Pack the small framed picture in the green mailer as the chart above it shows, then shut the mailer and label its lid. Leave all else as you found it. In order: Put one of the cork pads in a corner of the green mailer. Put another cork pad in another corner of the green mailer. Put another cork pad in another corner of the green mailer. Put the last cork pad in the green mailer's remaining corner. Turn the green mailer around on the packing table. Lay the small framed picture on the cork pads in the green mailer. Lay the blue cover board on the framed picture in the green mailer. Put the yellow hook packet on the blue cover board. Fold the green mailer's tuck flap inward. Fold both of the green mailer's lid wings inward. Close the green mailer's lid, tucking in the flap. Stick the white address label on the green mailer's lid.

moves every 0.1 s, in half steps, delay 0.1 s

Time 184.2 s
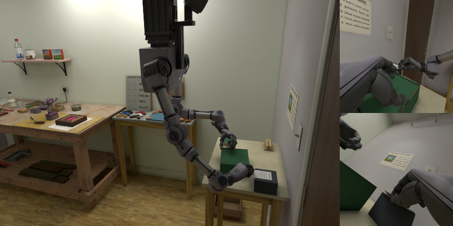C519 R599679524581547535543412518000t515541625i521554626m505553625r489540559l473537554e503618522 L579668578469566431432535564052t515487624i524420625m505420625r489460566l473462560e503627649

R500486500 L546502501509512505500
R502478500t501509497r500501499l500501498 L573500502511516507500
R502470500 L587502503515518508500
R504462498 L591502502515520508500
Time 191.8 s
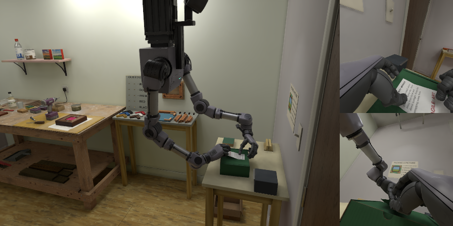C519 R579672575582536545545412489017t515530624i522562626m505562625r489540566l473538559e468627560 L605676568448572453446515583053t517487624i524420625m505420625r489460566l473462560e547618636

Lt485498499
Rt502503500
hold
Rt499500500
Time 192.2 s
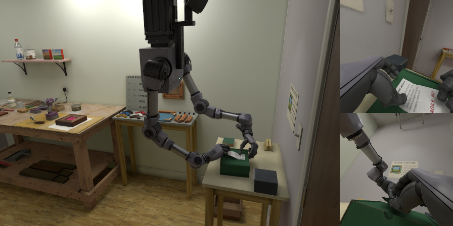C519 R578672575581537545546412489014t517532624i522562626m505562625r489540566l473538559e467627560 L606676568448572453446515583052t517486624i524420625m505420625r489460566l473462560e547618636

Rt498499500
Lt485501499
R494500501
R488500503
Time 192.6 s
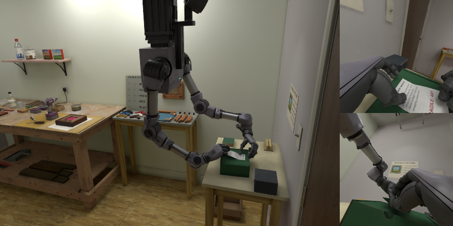C519 R578672575581537545546412489014t516533624i522562626m505562625r489540566l473538559e467627560 L606676568448572453446515583051t516485624i524420625m505420625r489460566l473462560e547618636

R477500507
R467500510 Lt485502499
R467486508
R480460502498498500500
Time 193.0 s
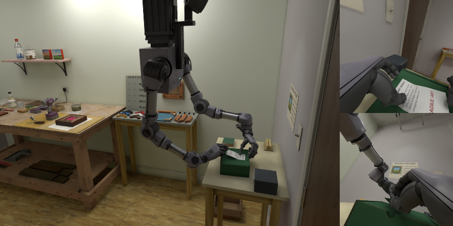C519 R574672576581537545546412489014t515532624i522562626m505562625r489540566l473538559e463626562 L606676568448572453446515583051t516486625i524420625m505420625r489460566l473462560e547618635

R504454498490496501500 L494506503
R527468491478492500500 L494488503
R543484487470488501500 L504480502t487503498
R549492485468486501500 L522484496498498498500t494504499
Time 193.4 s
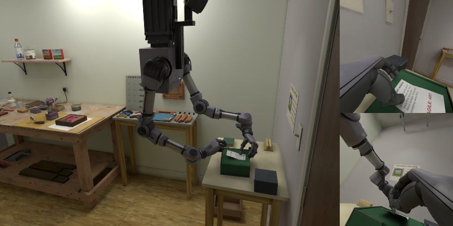C519 R574665575580541544546411498014t515532624i522562626m505562625r489540566l473538559e458625564 L605674568449572453446515583050t508485624i524420625m505420625r489460566l473462560e546618636

R552498482470488501500 L529494493t504502500
R558506482474490503500 L518510496t511499501
R561516483482494502500 L504518500t511498501
R565526483 L498522502t507499501
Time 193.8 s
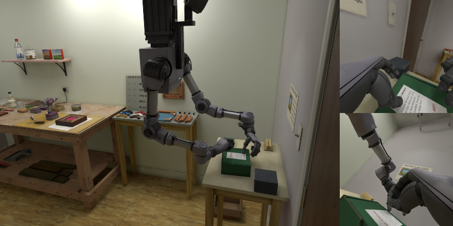C519 R585665572575551542547414521014t515532624i522562626m505562625r489540566l473538559e468627562 L609673567450572452445516582054t507488624i524420625m505420625r489460566l473462560e550616635

R551534486 L500516500t503499500
R529538493 L500510500t501500500
R504536498 L496508500
R492528501 Lt497500500
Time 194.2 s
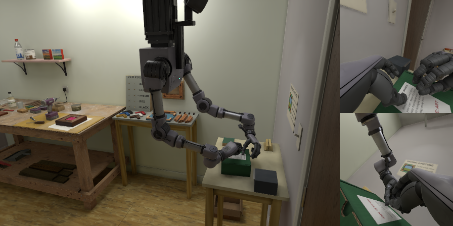C519 R596671569575552541546415525014t515532624i522562626m505562625r489540566l473538559e481628556 L610676567450572452445516582053t517487624i524420625m505420625r489460566l473462560e552615635

R482520504 Lt496500500
R474510505
R467506508t500496501 Lt495500500
R467504508
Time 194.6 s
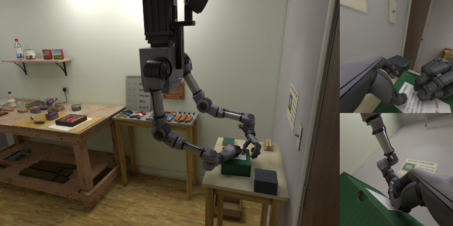C519 R593675570575552540546415525011t515536623i522562626m505562625r489540566l473538559e480628555 L610676567449572452445516582052t518487624i524420625m505420625r489460566l473462560e552615635

R467504508t499493502 Lt494500500
R465504508
R465506508t499492502 Lt493500500
R467506508t500491502
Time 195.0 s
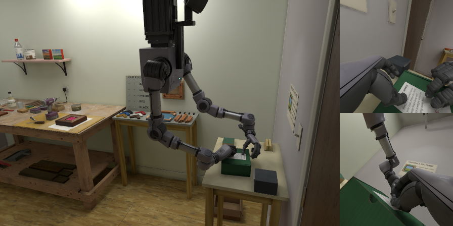C519 R586675571575553540546415525010t515536624i522562626m505562625r489540566l473538559e474628557 L610676567449572452445516582052t517487625i524420625m505420625r489460566l473462560e552615635

R469506507t500489502 Lt493500500
R473506507 Lt492499499
R480504504t500487502
Rt500486502 Lt492499499
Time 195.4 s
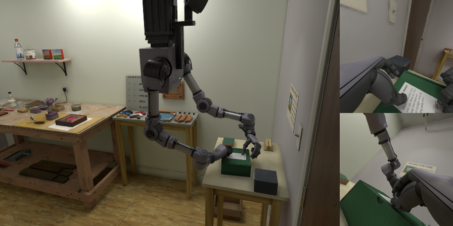C519 R581675573575552540546415525010t515537623i522562626m505562625r489540566l473538559e469627559 L610676567449572452445516582053t517487625i524420625m505420625r489460566l473462560e552615635

R494506501t500486502
Lt491499500
Rt499486503
R496502500t499485503 L496502500
R496492500t499484503 L496492500t491499499
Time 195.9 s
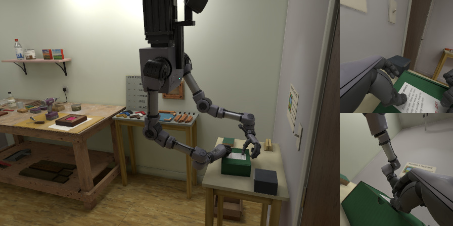C519 R580675573575552540546415525012t516535623i522562626m505562625r489540566l473538559e468627559 L610675567449572452445516582053t516487625i524420625m505420625r489460566l473462560e552615635

R494478501 L497476506
R492462499t499487502 L498460514
R485450492t499489500i500503500m500503500 L495448533t504500500
R474446481t500500499i501507500m500507500 L494446555t507501501
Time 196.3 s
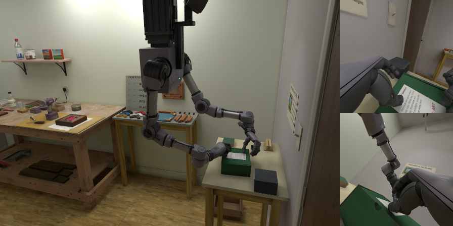C519 R579671573575553541547415525026t515521626i522562626m505562625r489540566l473538559e465627561 L609671568450572452445516582052t508486624i524420625m505420625r489460566l473462560e549617636

R463444472t501502498i501510500m500509500 L492446571
R454438465t501500499i501511500m500511500 L491444581
R458444466500500500500t500497499 L492452573t501500500
R465454474 L492462557
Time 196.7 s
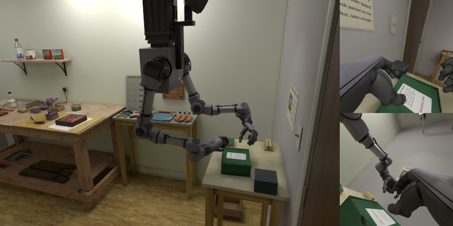C519 R572658567574553540547415525037t515520625i523572626m505572625r489540566l473538559e453624558 L608659582450572452445517582053t514487625i524420625m505420625r489460566l473462560e543622647

R478470484 L496474537
hold
R500498498 L500498504
hold
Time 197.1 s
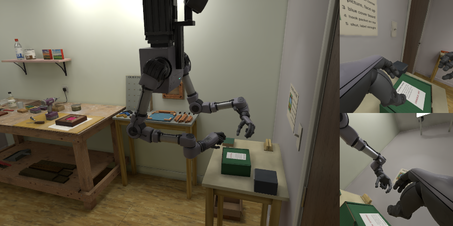C519 R567652563574553540547415525044t515517624i523576626m505576625r489540566l473538559e446622554 L607653591450572452445517582052t515487625i524420625m505420625r489460566l473462560e541623655

hold
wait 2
L502500500
hold
L502500500
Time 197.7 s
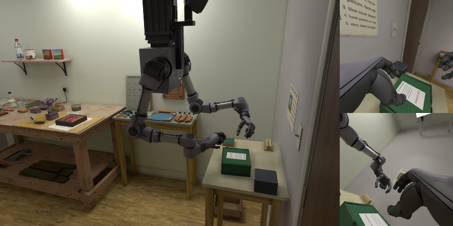C519 R567652563574553540547415525044t515517624i523576626m505576625r489540566l473538559e446622554 L607653591450572452445516582052t515487625i524420625m505420625r489460566l473462560e541623655

hold
hold
hold
hold
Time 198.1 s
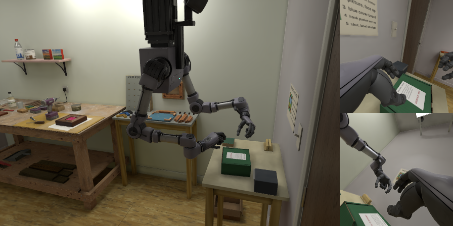C519 R567652563575553540547415525044t515517624i523576626m505576625r489540566l473538559e446622554 L607653591450572452445516582052t515487625i524420625m505420625r489460566l473462560e542623655

hold
hold
hold
hold
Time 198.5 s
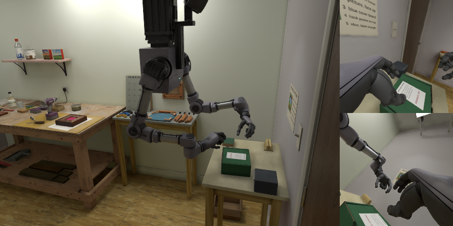C519 R567652563575553540547415525044t515517624i523576626m505576625r489540566l473538559e446622554 L607653591450572452445516582052t515487625i524420625m505420625r489460566l473462560e542623655

done
